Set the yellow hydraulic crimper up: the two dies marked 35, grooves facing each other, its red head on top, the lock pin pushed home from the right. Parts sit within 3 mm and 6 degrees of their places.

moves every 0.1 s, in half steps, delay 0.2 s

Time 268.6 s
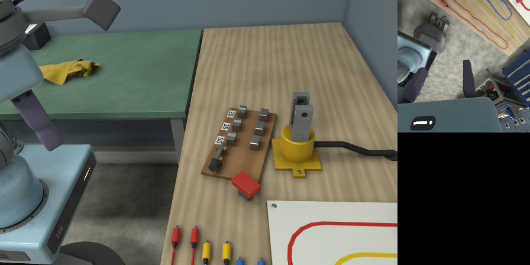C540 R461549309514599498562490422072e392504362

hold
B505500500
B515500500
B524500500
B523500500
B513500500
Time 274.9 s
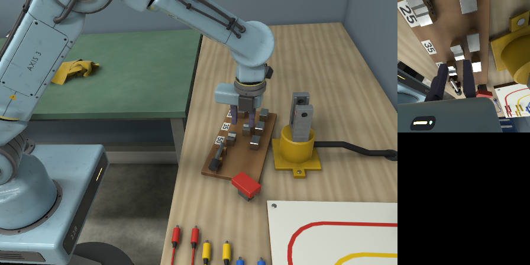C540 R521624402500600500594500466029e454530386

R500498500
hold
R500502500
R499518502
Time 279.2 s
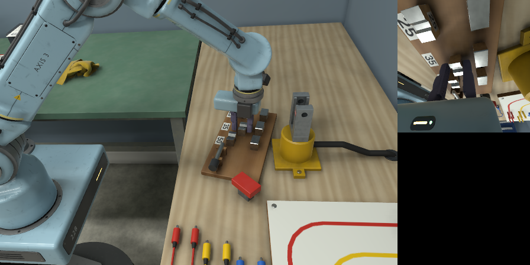C540 R520631406500600500594500467026e456533389

hold
hold
hold
hold
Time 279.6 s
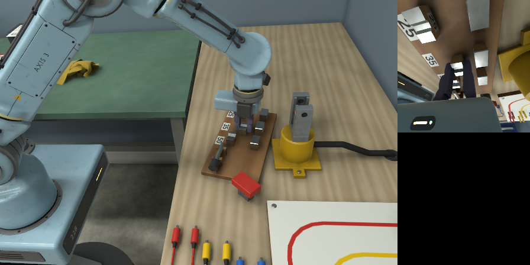C540 R520631406500600500594500466017e456533389

R500478500
R500452500
R501424498500498500500
R505408496e471470482
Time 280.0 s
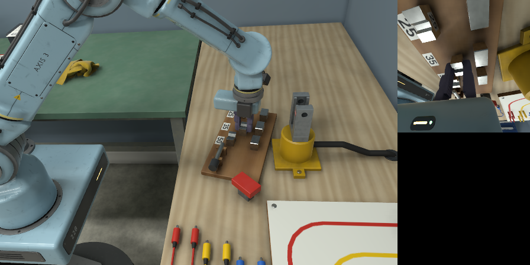C540 R520629406500600500594500466017e455532389

R514396490500496500500
R523396484500494500500
R540406474500490500500
R556418461500486500500
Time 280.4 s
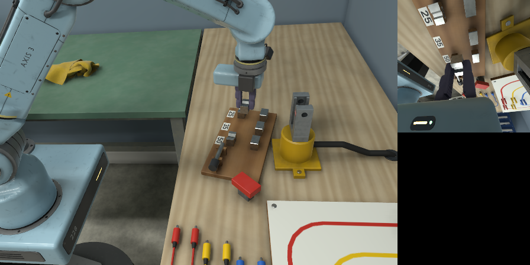C540 R522610405500600500595500468017e450526386

R571444450500482500500
R580464444500480500500
R579484445500480500500
R570498451500482500500
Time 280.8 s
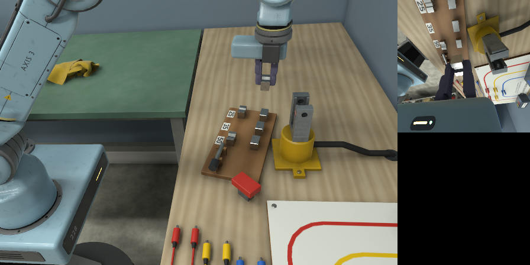C540 R533592397500600500597500478017e454529382

R545516470500490500500
R518524488
R504516498499498497500
R501506498
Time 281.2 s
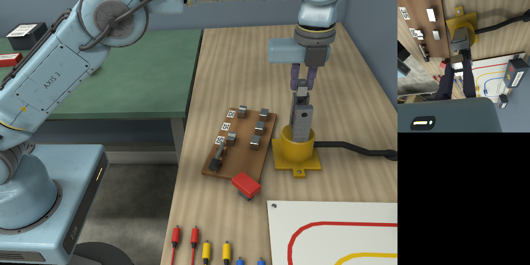C540 R547591387499600500599501489017e466542379

R500500500500500500500
hold
hold
R500504500
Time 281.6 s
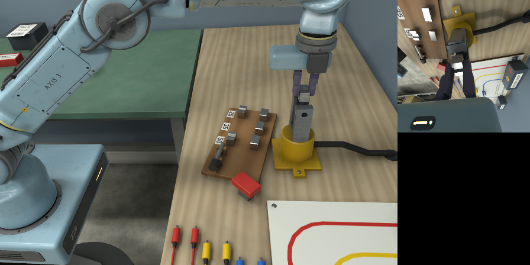C540 R547594387501600500600499490017e466542378

R502508501
R502512501
R500514500
R498520499499500502500
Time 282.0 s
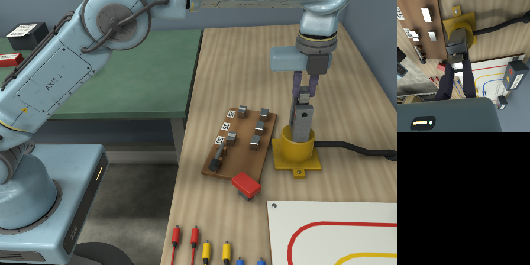C540 R548594387500600500599500490017e466542379

R500530500
R500538500
R500546500
R500546500
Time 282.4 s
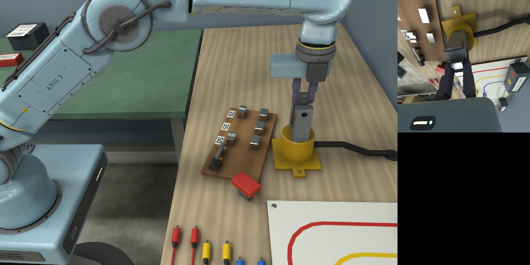C540 R548599387500600500599500490017e467543379

R500542500
R500532500
R500524500
R500516500
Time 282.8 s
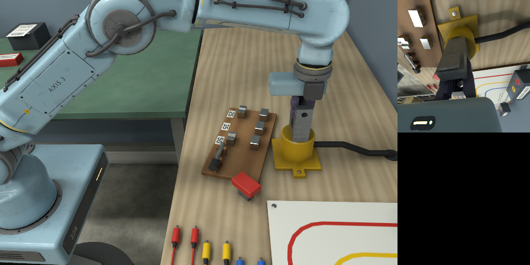C540 R548609387500600500599500490017e468545378

R500510500
hold
hold
R500504500500500500510
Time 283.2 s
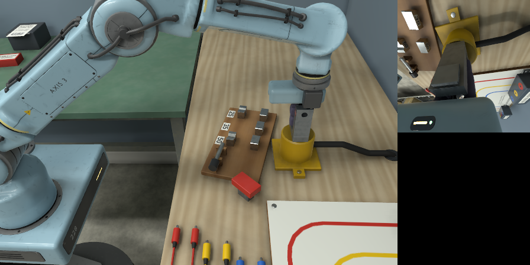C540 R548613387500600500599500490017e469545378

hold
hold
hold
hold
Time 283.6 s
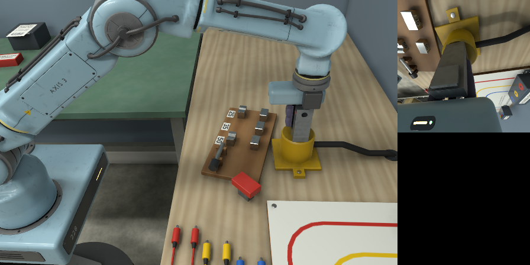C540 R548613387500600500599500490027e468545378

hold
R500478500
R503454499
R503426499
R498410503
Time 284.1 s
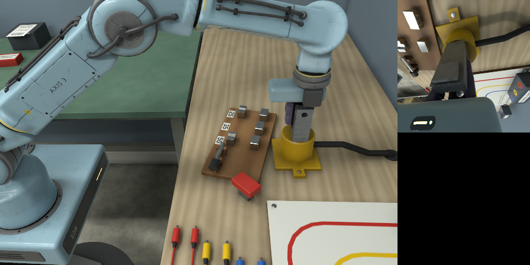C540 R548610387500600500599500490027e468545378

R483406517500506500500
R466420535500514500503
R447450556500522500500e452448520
R435484569500526500500e444444522
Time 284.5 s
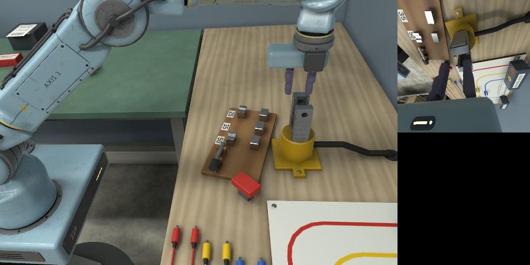C540 R546592389500600500599500487027e465541380

R441526561500522500500
R458560544500516500500
R476578525500510500500
R487584515500506500500
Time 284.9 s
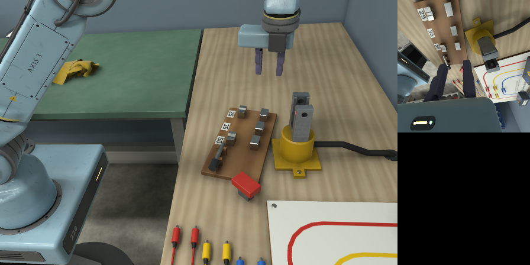C540 R533591402500600500596500471030e455531385

R493582507
R496578502
R499574502
R499570502500502500500
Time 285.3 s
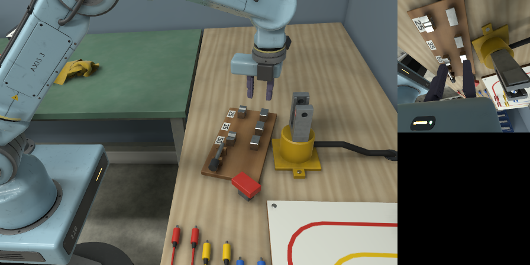C540 R531609405500600500594499467030e455531387

R499554502
R500536500
R501516498
R500506500
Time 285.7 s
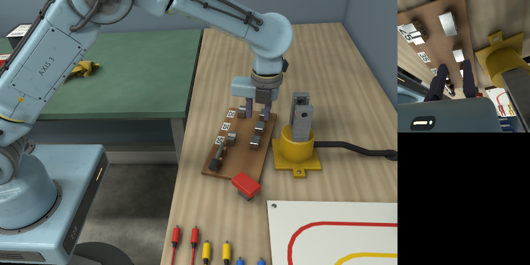C540 R530623406500600500594500466030e459535388

hold
hold
R500516500
R500530500
R500534500
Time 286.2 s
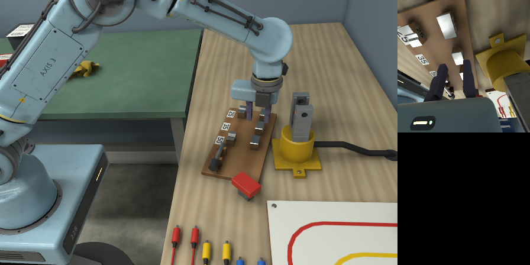C540 R531624406500600500594500466030e460536388

R497524501
R499514502
hold
R500500500
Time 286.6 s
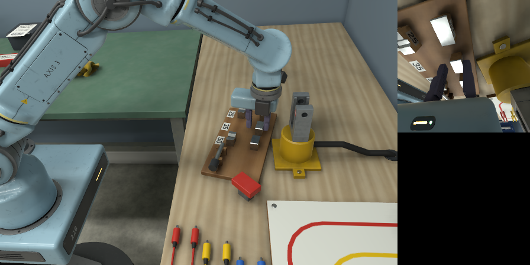C540 R530630406500600500594500466030e462539389

R500498500500500500470
hold
R500500500
hold
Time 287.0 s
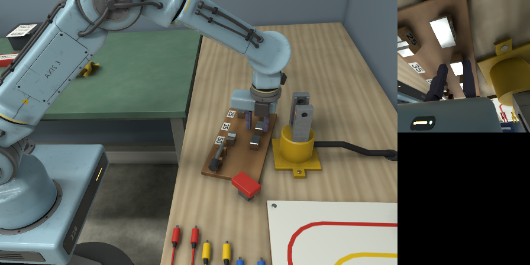C540 R530631406500600500594500466028e462539389

hold
hold
hold
hold
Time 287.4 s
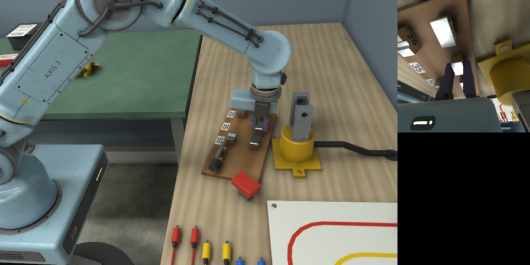C540 R530631406500600500594500466017e462539389

R501480498
R501458498
R500432500
R503414499502498501500
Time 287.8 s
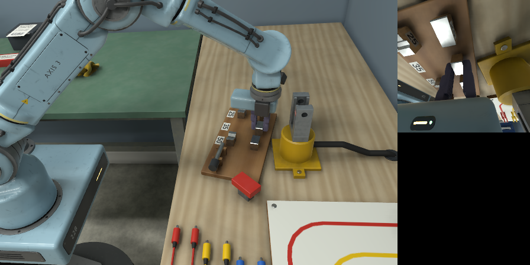C540 R530629406500600500594500466017e461538389

R506404495503496499500e479474481
R511402488503496499500
R520404478506492499500
R532410468510488500500
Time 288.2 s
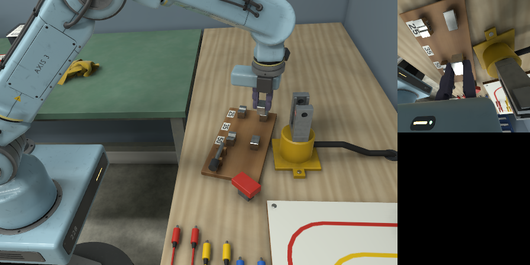C540 R531612405501600501594500467017e456533387

R546432451514482497500
R554454443517478497500
R555476441518478495500
R548496448515480496500
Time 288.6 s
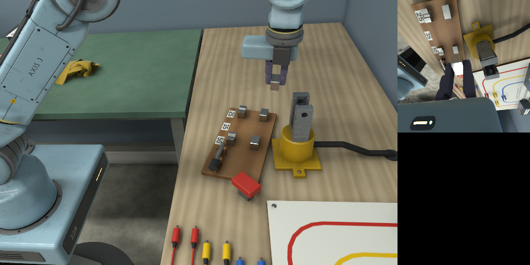C540 R537593398501600508597501476017e457532381

R529514469509488497500
R511522488
R501514498
R500506500500500500500
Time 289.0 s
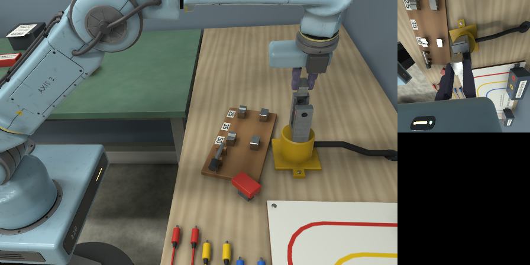C540 R547591387502598519599500490017e465540372

hold
hold
R501504498
R503510495
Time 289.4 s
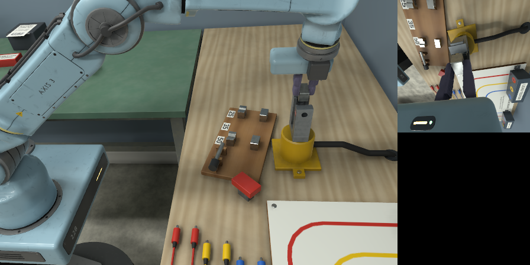C540 R547593387502598519599500490017e465540372

R502510494
R501508496
R499506497
R499508497494500501500
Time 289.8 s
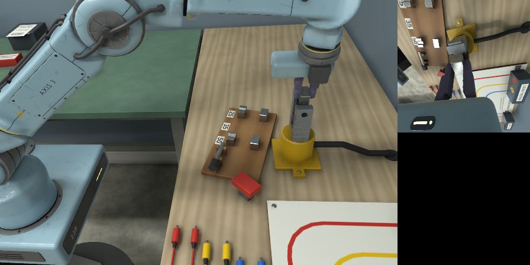C540 R548595386502598519599500490017e465541371

R500508500486500503500
R501512503479500502500
R501516503477500501500
R499520502480500501500
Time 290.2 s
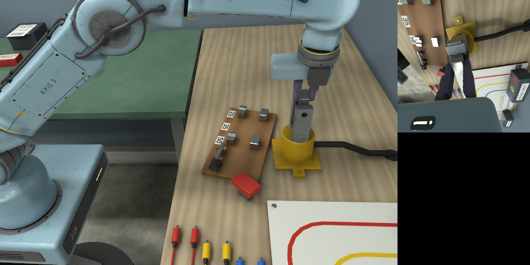C540 R548596386501599514599500490017e466542373

R499528502487500501500
R500534500
R500532500
R500524500
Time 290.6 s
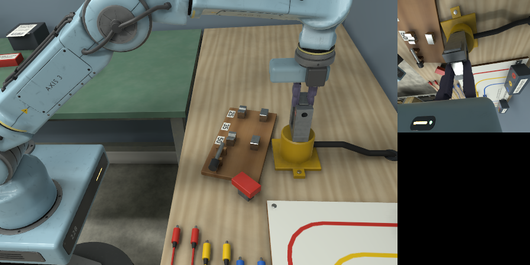C540 R548601387500600500599500490017e467543378

R500516500
R500510500
R500504500
hold
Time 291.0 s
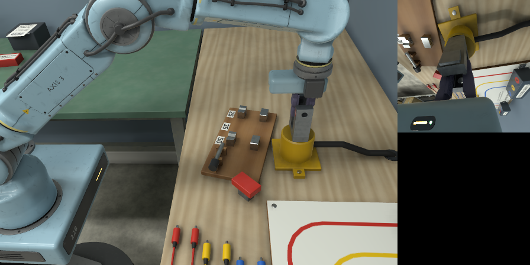C540 R548607386500600500599500490017e467544378

hold
R500504500502500501510
hold
hold
hold
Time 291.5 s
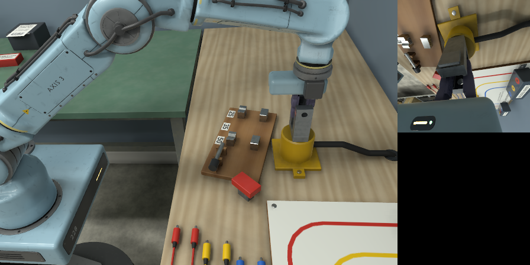C540 R548607386500600500599500490018e467544378

hold
hold
R502476501
R503452499500498500500
R497432498501494498500
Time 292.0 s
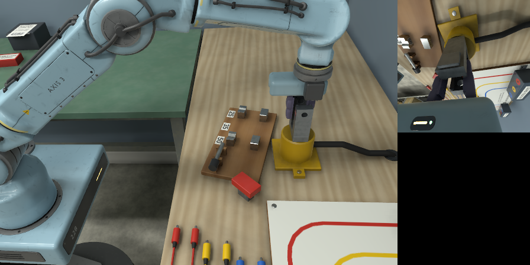C540 R548608386500600501599500490027e468544378

R492428494502486497539
R482452490502476494500
R476484486503468492500
R473502483505464493500
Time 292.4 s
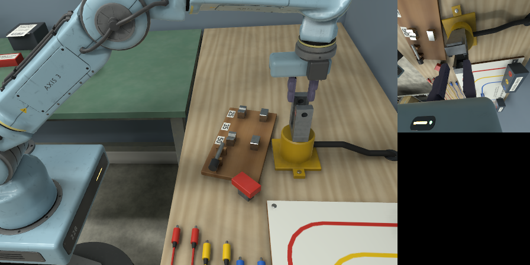C540 R547594386501600501600499495029e465541378

R474506482506462492500e466462465
R473510483504464491500e466466465
R473510483502464489500
R471510485502464489500
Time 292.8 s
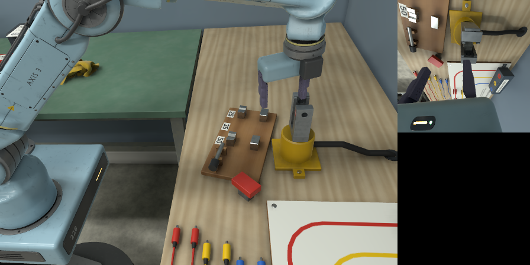C540 R542593383505600505598494518066e458532372

R473508483502464489500
R473508483501464491500
R474508485500464490500
R474508485501464488500
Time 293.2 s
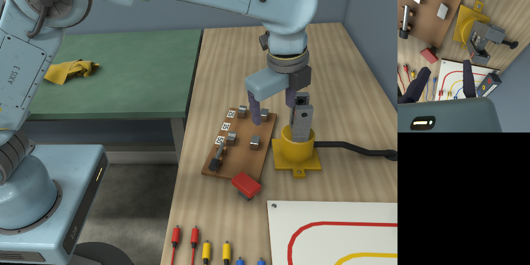C540 R535595379512599510587485547066e450526366

R473508483501466488500
R473508483499466487500
R473510483499466487500
R473508483499466487500
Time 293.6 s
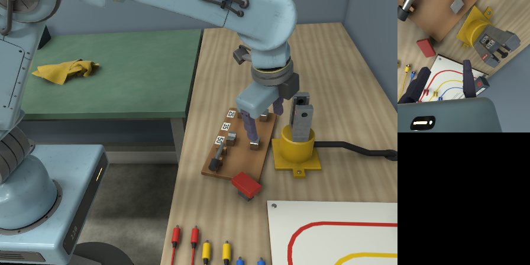C540 R530597376517598514570478568066e444522360

R473508483497464486500
R474508485497464486500
R474510485497466486500
R473508483496466485500
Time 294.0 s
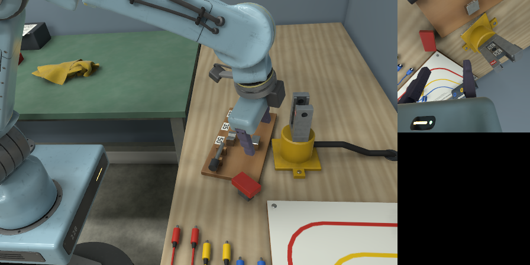C540 R524599372523596518546473584066e437518355

R473508483496466485500
R473510483496466485500
R473510483496466485500e472494466
R473506483494468484500e472496466
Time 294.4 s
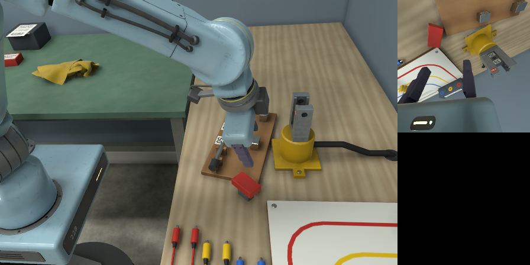C540 R518601369529593522520472594066e431516350

R473508483494468484500
R473508483494468484500
R473508483493468483500
R473510483493468483500
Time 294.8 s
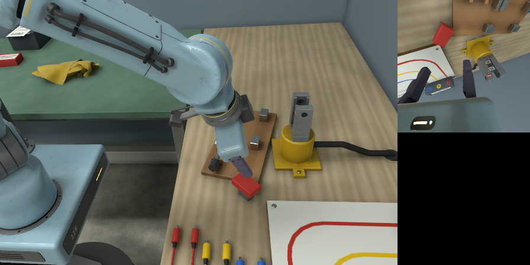C540 R512603365534591526492475597066e425515343

R473510483493468483500
R474510485493468483500
R477514487493468483500
R484526491492470480500
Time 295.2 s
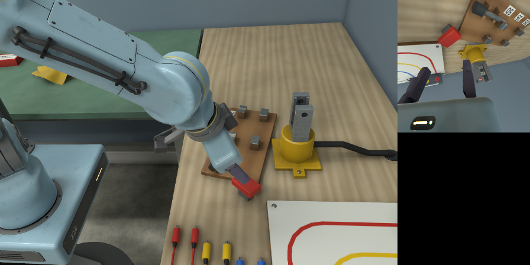C540 R506605362538588529469483594066e419515335

R492540497491472482500
R506554509493478485500
R517562517497486491500
R519552518498494496500
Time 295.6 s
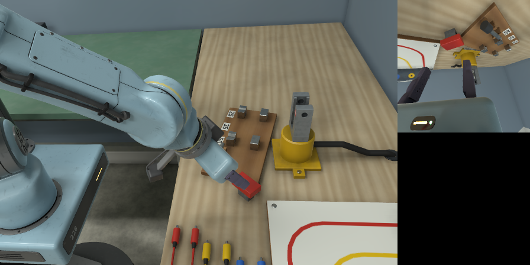C540 R502611360543584533444496583066e417519326

R515532513
R508514506
hold
hold
